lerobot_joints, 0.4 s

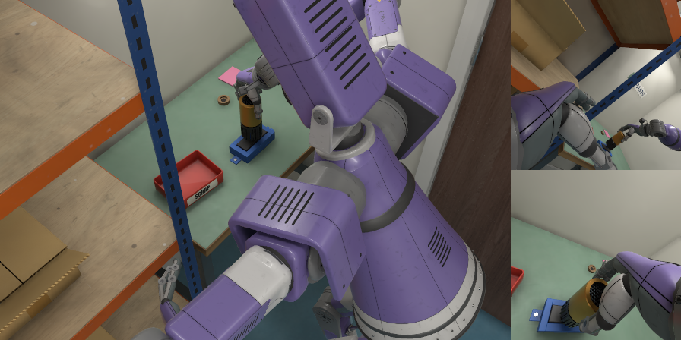R joints 133 66 -124 135 46 -82 108, 432 -267 156, -1 0 -100, 85 -52 0, 66, tips 15 6 125, 24 87 126, 6 87 125, -10 40 66. L joints 8 113 -66 128 50 76 77, 230 243 230, 4 -100 -3, -100 -3 -8, 96, tips 15 12 123, 21 -106 124, 4 -106 125, -13 -107 122. Torso joints 443. Base. Camera -139 626 1170, 34 -54 -77, -86 -50 -3
{"right_j1.pos": 133.5, "right_j2.pos": 66.1, "right_j3.pos": -124.3, "right_j4.pos": 135.4, "right_j5.pos": 46.4, "right_j6.pos": -82.0, "right_j7.pos": 107.6, "right_grip.pos": 69, "right_thumb_x.pos": 14.7, "right_thumb_y.pos": 5.9, "right_thumb_z.pos": 124.6, "right_index_x.pos": 23.8, "right_index_y.pos": 87.2, "right_index_z.pos": 125.6, "right_middle_x.pos": 6.3, "right_middle_y.pos": 87.0, "right_middle_z.pos": 125.2, "right_ring_x.pos": -9.9, "right_ring_y.pos": 40.3, "right_ring_z.pos": 65.6, "left_j1.pos": 7.9, "left_j2.pos": 112.8, "left_j3.pos": -65.9, "left_j4.pos": 128.2, "left_j5.pos": 50.0, "left_j6.pos": 76.3, "left_j7.pos": 76.7, "left_grip.pos": 100, "left_thumb_x.pos": 15.1, "left_thumb_y.pos": 12.0, "left_thumb_z.pos": 123.1, "left_index_x.pos": 21.1, "left_index_y.pos": -105.7, "left_index_z.pos": 124.2, "left_middle_x.pos": 4.0, "left_middle_y.pos": -106.2, "left_middle_z.pos": 125.3, "left_ring_x.pos": -12.5, "left_ring_y.pos": -106.9, "left_ring_z.pos": 121.5, "t1.pos": 443.3, "forward.pos": 0.0, "left.pos": 0.0, "turn_left.pos": 0.0}

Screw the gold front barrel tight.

{"right_j1.pos": 136.2, "right_j2.pos": 82.6, "right_j3.pos": -125.3, "right_j4.pos": 130.9, "right_j5.pos": 57.0, "right_j6.pos": -48.7, "right_j7.pos": 45.5, "right_grip.pos": 69, "right_thumb_x.pos": 14.7, "right_thumb_y.pos": 5.8, "right_thumb_z.pos": 124.6, "right_index_x.pos": 23.8, "right_index_y.pos": 87.4, "right_index_z.pos": 125.6, "right_middle_x.pos": 6.3, "right_middle_y.pos": 87.1, "right_middle_z.pos": 125.2, "right_ring_x.pos": -10.0, "right_ring_y.pos": 40.6, "right_ring_z.pos": 65.9, "left_j1.pos": 7.9, "left_j2.pos": 112.8, "left_j3.pos": -65.9, "left_j4.pos": 128.2, "left_j5.pos": 50.0, "left_j6.pos": 76.3, "left_j7.pos": 76.8, "left_grip.pos": 100, "left_thumb_x.pos": 15.1, "left_thumb_y.pos": 12.0, "left_thumb_z.pos": 123.1, "left_index_x.pos": 21.1, "left_index_y.pos": -105.6, "left_index_z.pos": 124.2, "left_middle_x.pos": 3.9, "left_middle_y.pos": -106.2, "left_middle_z.pos": 125.3, "left_ring_x.pos": -12.6, "left_ring_y.pos": -106.9, "left_ring_z.pos": 121.5, "t1.pos": 443.3, "forward.pos": 0.0, "left.pos": 0.0, "turn_left.pos": 0.0}
